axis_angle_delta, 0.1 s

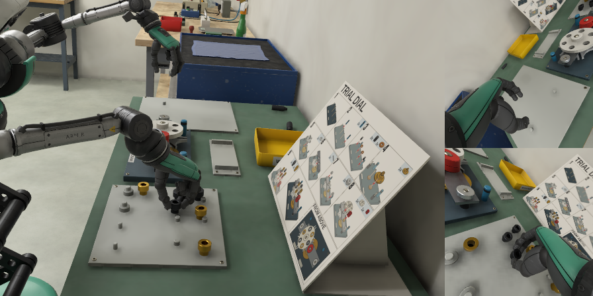R 588 -255 24, -1 2 -100, 89 45 0, 16, tips 15 31 124, 24 62 126, 7 62 125, -10 40 62, -21 40 56. L 544 384 137, 1 0 -100, -89 45 0, 45, tips 15 -16 124, 24 -76 125, 6 -76 125, -10 -41 66, -21 -39 60. Base. Camera 576 -1062 505, 11 91 -40, 99 -8 9

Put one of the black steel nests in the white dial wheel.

right position: 0.0 0.0 0.1; gripper: 0.1; thumb: 0.2 2.2 -0.8; index: -0.2 -1.2 -0.4; middle: -0.1 -1.1 -0.5; ring: 0.0 0.0 -0.2; little: 0.0 0.1 -0.2
left position: 0.0 0.0 0.0; gripper: 4.5; thumb: 0.0 0.0 0.0; index: 0.0 0.0 0.0; middle: 0.0 -0.1 0.0; ring: 0.0 0.0 0.0; little: 0.0 0.0 0.0
base: 0.0 0.0 0.0
